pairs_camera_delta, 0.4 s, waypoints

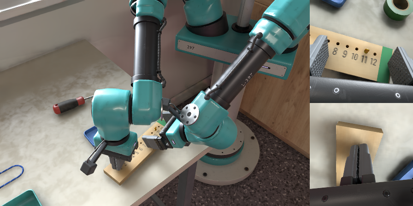R -95 153 735, -1 75 66, -94 -22 24, 1. L 10 75 806, -72 6 69, 53 -60 60, 94. Camera 652, -1 -72 -70

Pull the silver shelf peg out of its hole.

R: position x=-4 y=-7 z=-5 rotation rx=+0.4 ry=+11.8 rz=+10.8 grip=-1 | L: position x=+0 y=+8 z=+14 rotation rx=+1.6 ry=+1.7 rz=-1.5
